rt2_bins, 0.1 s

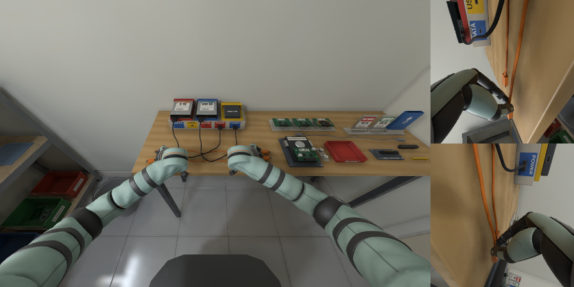R 526 -201 846, 1 -73 -68, 100 -2 3, 0, tips 13 33 104, 14 47 105, 5 37 56. L 512 251 847, -3 73 -68, -100 -7 -3, 0, tips 13 -33 104, 14 -48 105, 5 -37 56. Base. Head 0 40. Camera 154 -1 1349, 67 0 -74, 0 -100 0

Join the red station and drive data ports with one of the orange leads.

0 126 135 132 126 130 132 255 128 128 128 128 128 128 128 128 128 127 134 133 128 130 122 255 128 127 128 128 128 128 128 128 128 128 128 128 128 128
